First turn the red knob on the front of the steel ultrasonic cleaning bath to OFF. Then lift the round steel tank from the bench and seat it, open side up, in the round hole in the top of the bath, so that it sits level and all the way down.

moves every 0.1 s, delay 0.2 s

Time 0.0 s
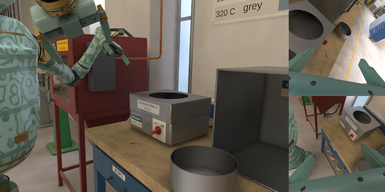C511 R465498380507561579590461522110e421513299 L472505506550555434446460426110e400531544

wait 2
L501500498500501499500
L503500496500502497500
L506500493500503495500
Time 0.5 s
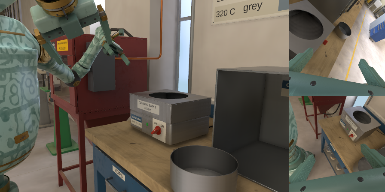C511 R465498380507561579590461522110e422513299 L472505506550555434446460426110e400531544

R499499500 L509500489500504493500e501502499
L511500486499505491500e501502499
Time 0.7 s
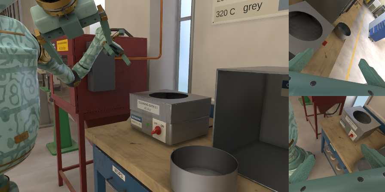C511 R465498380507561579590461522110e422513299 L473505505551554433444461427110e400532544

L513499483499506489500e502503498
L514498479498507487500e504505496
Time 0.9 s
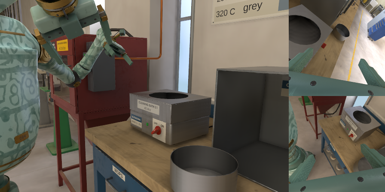C511 R465498380507561579590461522110e422513299 L475505503551552431440465429110e401532543

L515497476497508485500e505506495
L516496473496508484500e505507495
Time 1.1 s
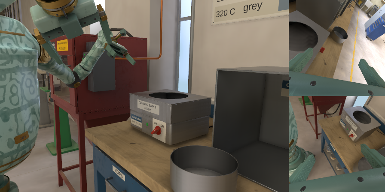C511 R465498380507561579590461522110e422513299 L478505499552547428434469432110e401533543

L517494470494507482500e506507494
L516492467493507481500e506508493
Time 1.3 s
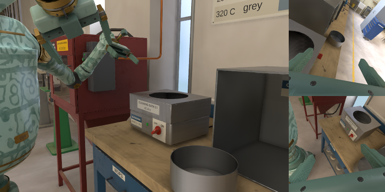C511 R465498380507561579590461522110e422513299 L482504494552540424427476437110e402534542

L515490466491506481500e506509493
L515488465489504481500e507509492
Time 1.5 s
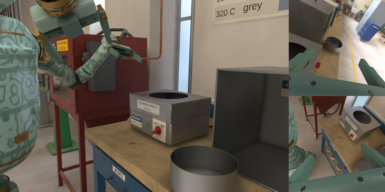C511 R465498380507561579590461522110e422513299 L486503487552530420421483441110e404535541

L514486465487502480500e507510492
L513485466486500481500e507510491
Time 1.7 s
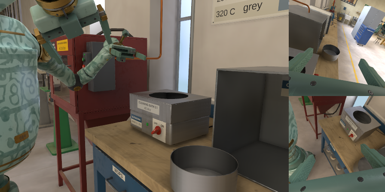C511 R465498380507561579590461522110e421513299 L489501480552518417417490446110e405536540

L513486469484498483500e507510490
L513487472483496484500e508510490
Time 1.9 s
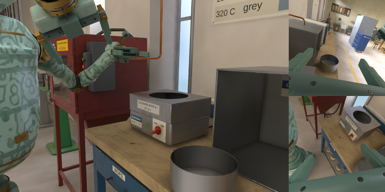C511 R465498380507561579590461522110e421513299 L491499474552507415415496447110e407538539

L513489475483493486500e508510489
L514493479484490490500e508510489
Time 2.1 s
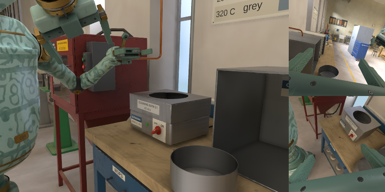C511 R465498380507561579590461522110e422513299 L495496466553488416416502446110e408540537

L515497482484487493500e508509489
L516504485485485496500e508509489
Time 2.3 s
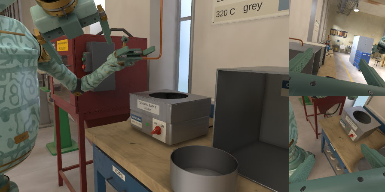C511 R465498380507561579590461522110e422513299 L498494461556473422419503441110e410542535

L516511488488483499500e508508489
L516519490491482503500e508508489
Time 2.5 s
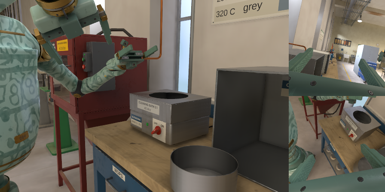C511 R465498380507561579590461522110e422513299 L501494458562462431425500433110e412543533

L513525491494481506500e508507490
L512533492498480509500e508506490
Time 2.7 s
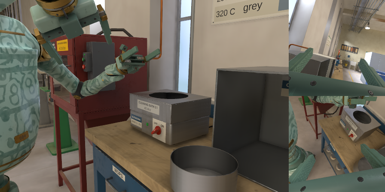C511 R465498380507561579590461522110e421513299 L505497455570457442434494425110e414545530

L508540492502481511500e508505490
L504544492505481512500e508505491
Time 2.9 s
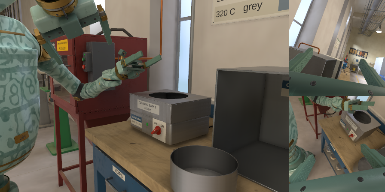C511 R465498380507561579590461522110e421513299 L508503453579459454446488417110e416547528

L500546492508482513500e508504491
L495547493511484514500e507504491
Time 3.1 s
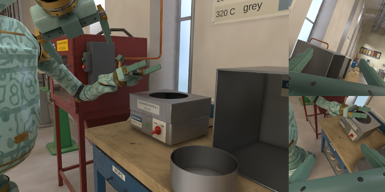C511 R465498380507561579590461522110e422513299 L509512452587467465458486410110e417548526

L491547494514486514500e507503492
L487546495516487514500e507503492
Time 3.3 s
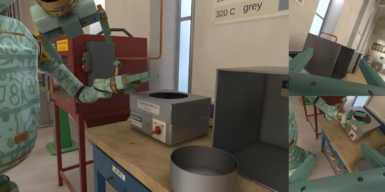C511 R465498380507561579590461522110e422513299 L509522450594477475471489405110e419549524

L484542496518489513500e507502491
L482539497519491512500e505503492
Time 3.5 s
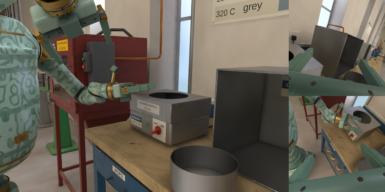C511 R465498380507561579590461522110e422513299 L506532449598489482482497402110e420550522

L481535498519492511500e505503493
L481531500518494510500e505502493
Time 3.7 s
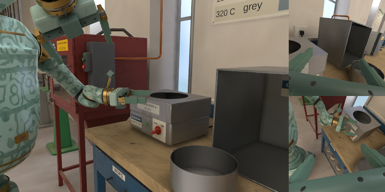C511 R465498380507561579590461522110e422513299 L503540448599500489489509401110e421551520

L481526500517495509500e505501494
L482521501516496508500e504502494
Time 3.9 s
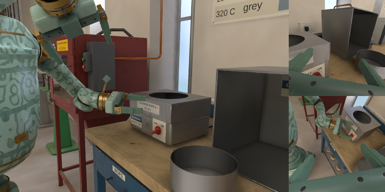C511 R465498380507561579590461522110e422513299 L499547447599509495493521403110e422551519

L484517501515497506500e503501495
L487513501513498505500e503501496
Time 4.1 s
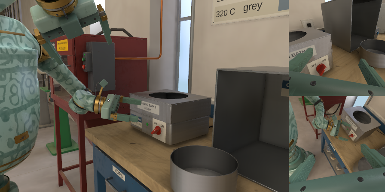C511 R465498380507561579590461522110e422513299 L495553447599515499494533406110e423551518

L489510501511499504500e502501497
L492508501508500503500e501501498
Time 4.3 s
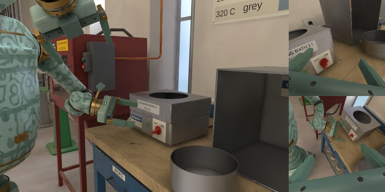C511 R465498380507561579590461522110e422513299 L492556448598519503494542410110e424552517

L494505501505500502500e501501499
Le501500499
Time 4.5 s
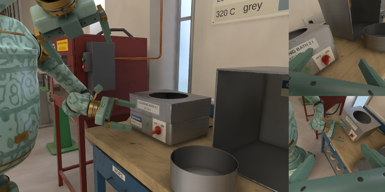C511 R465498380507561579590461522110e421513299 L489558448598522505494549413110e424552516

hold
hold
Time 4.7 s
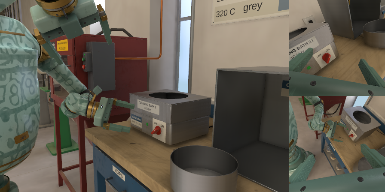C511 R465498380507561579590461522110e422513299 L488559448597523506493551414110e424552516

hold
L502501500500496502460
L505502501500492503460
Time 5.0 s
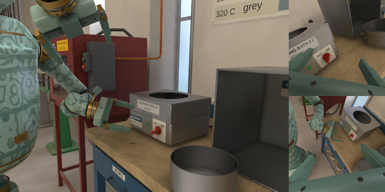C511 R465498380507561579590461522110e422513299 L488559448597523506493551414110e425552516

L508503501500487505460
L510505502499484507464
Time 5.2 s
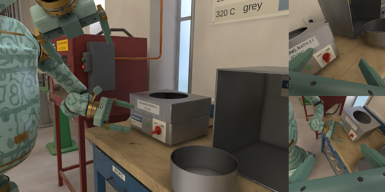C511 R465498380507561579590461522110e422513299 L489559448597524507494551414104e425553515

L511506502499482508500
L510506502500482507500
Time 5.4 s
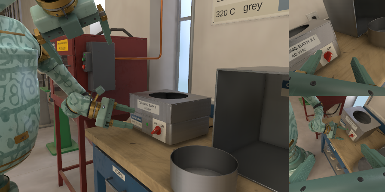C511 R465498380507561579590461522110e422513299 L490560448595527516500551414064e424556509

L510505502500482507500
L510504501499482507500
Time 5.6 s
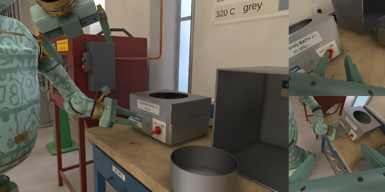C511 R465498380507561579590461522110e422513299 L493561449591532527508550414037e423561501

L510505501499482507500
L509505501500482507500
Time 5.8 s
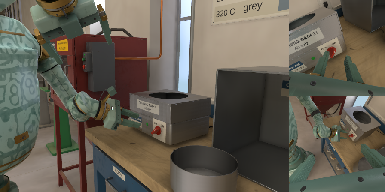C511 R465498380507561579590461522110e422513299 L495562449585537539517551416037e423564491

L509504501500481507500
L509504501499481507500
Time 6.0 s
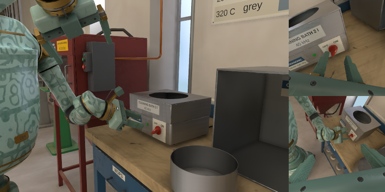C511 R465498380507561579590461522110e422513299 L497564449577541549525552418037e423565482

L509505500499482508500
L509506502499483507500
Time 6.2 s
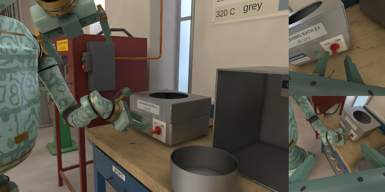C511 R465498380507561579590461522110e422513299 L499565450567545559533553422037e424565472

L512511511499486506500
L516518521499489504500
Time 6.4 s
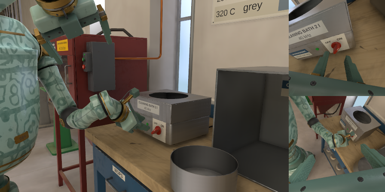C511 R465498380507561579590461522110e422513299 L501566450556549567540555427037e425563463

L518521528500494502500
L517520528500498501500
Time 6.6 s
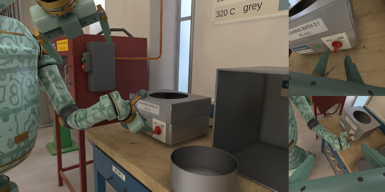C511 R465498380507561579590461522110e422513299 L503568451545552573546557431037e428561458

L513515523
L509510517
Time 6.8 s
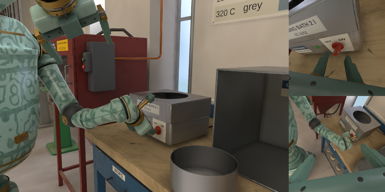C511 R465498380507561579590461522110e422513299 L507573457540552575548557434037e430560460

L504505509
L501502503
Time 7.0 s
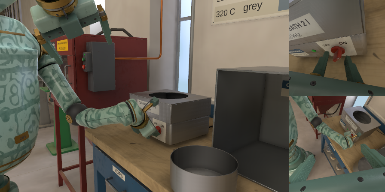C511 R465498380507561579590461522110e422513299 L510576462540553575548558434037e432559464

hold
L499499501500500500462
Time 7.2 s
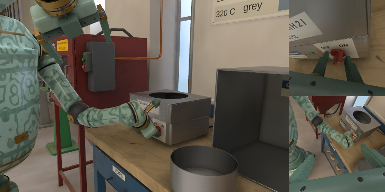C511 R465498380507561579590461522110e422513299 L511578464540553575548557434038e433559466

hold
hold
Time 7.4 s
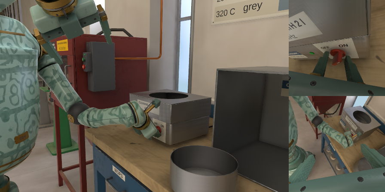C511 R465498380507561579590461522110e422513299 L511578464540553575548557434037e432559467

L500501503
L500501503499500500500
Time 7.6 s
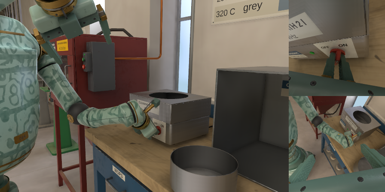C511 R465498380507561579590461522110e422513299 L511577464541553575548557433009e432559466

L501501503495500497500
L501501503490500493500
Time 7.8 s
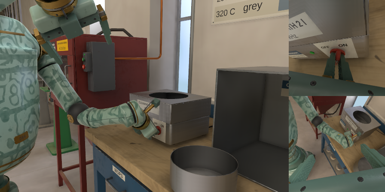C511 R465498380507561579590461522110e422513299 L511577464540553575548557434009e432559466

L501502503486500490500
L501502502484500489500e492506520
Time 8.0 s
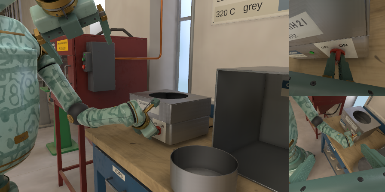C511 R465498380507561579590461522110e422513300 L511577464541554574549555432010e432560467

L501502502483501488500
L501502502483501488500
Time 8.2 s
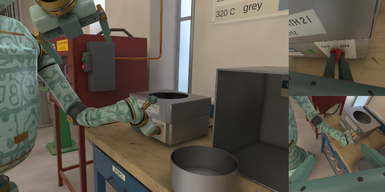C511 R465498380507561579590461522110e422513299 L511577464545558568553544428010e430561469

L501502501483501489500
L502502501483501489500
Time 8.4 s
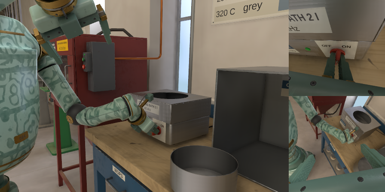C511 R465498380507561579590461522110e422513299 L511577464551561561556530423010e429562473

L502502501483501489500
L502502500483501488500
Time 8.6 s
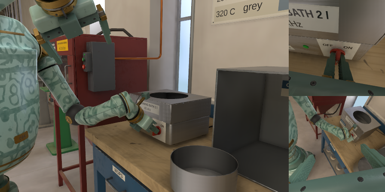C511 R465498380507561579590461522110e421513299 L511577464556563554558516420010e426564477

L502502500483501488500
L502501499483501488500
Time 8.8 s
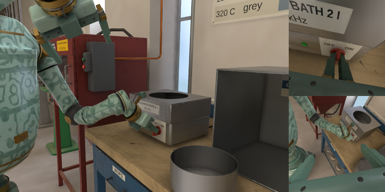C511 R465498380507561579590461522110e421513299 L511578464562564546559501419010e424565480

L502501499483501489500
L503501499483501489500
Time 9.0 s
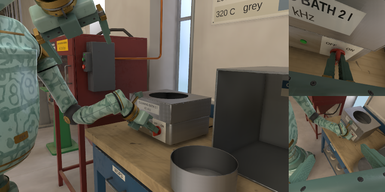C511 R465498380507561579590461522110e421513299 L511578464567563539559486420010e421566485

L503501498482501488500
L503501498482501488500
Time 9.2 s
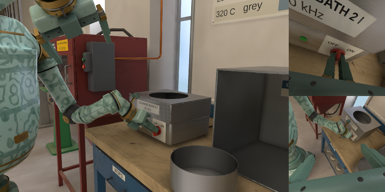C511 R465498380507561579590461522110e422513299 L511578464572561532557472423010e418566489

L503500498482502488500
L503500498483502489500
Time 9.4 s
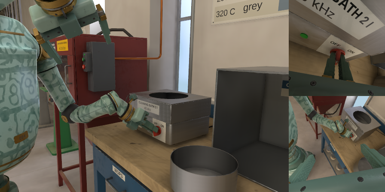C511 R465498380507561579590461522110e421513299 L511578464576559526555462426010e415566493

L503500497484502490500
L503499497486502491518
